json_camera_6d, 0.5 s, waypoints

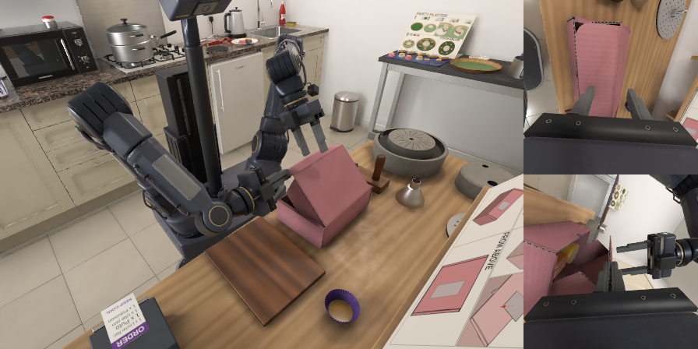R 59 1 722, 73 -42 53, -35 -91 -23, 2. L 139 -67 741, 39 90 18, 56 -8 -83, 56. Base. Camera 586, -3 -80 -60
{"right": {"position": [0.059, 0.001, 0.722], "rotation": [-0.579, 0.015, 0.815, -0.352, -0.906, -0.234], "gripper": 0.002}, "left": {"position": [0.139, -0.067, 0.741], "rotation": [0.735, -0.419, 0.533, 0.556, -0.078, -0.828], "gripper": 0.056}, "base": [0.000, 0.000, 0.000]}

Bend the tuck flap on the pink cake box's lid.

{"right": {"position": [0.056, -0.009, 0.720], "rotation": [-0.647, -0.211, 0.733, -0.195, -0.883, -0.426], "gripper": 0.000}, "left": {"position": [0.139, -0.067, 0.741], "rotation": [0.735, -0.419, 0.533, 0.556, -0.078, -0.828], "gripper": 0.056}, "base": [0.000, 0.000, 0.000]}
